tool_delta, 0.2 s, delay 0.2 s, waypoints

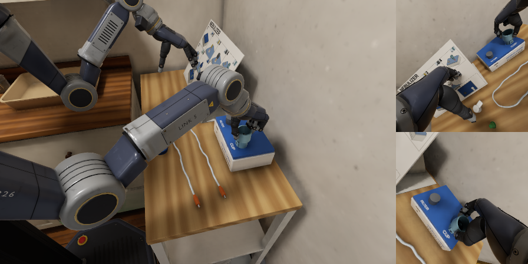R 127 422 438, -1 100 0, 82 0 57, 35, tips 15 21 124, 24 70 125, 6 72 125, -10 43 56, -22 41 51. L -76 326 660, 0 100 0, -98 0 -17, 96, tips 15 12 123, 21 -106 124, 4 -106 125, -13 -107 122, -28 -104 102. Base. Camera 549, -1 69 72, 100 2 0

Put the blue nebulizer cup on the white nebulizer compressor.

R499499517501500500485t503538486i497482494m500481493r499500500l501499500 L500499501500500500500 B500500500
